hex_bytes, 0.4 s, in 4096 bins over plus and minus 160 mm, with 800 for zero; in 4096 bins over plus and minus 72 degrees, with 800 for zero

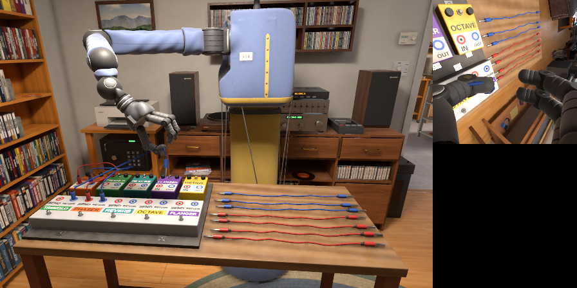R -161 286 820, 70 70 -13, 64 -69 -34, 33, tips 0 -27 157, 15 28 160, -15 29 160. Base. Camera 537, 0 33 95, 100 1 0

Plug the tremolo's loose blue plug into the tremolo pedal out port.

6F86E3866800800800E2B8007D680C8008008008008008008007FF802
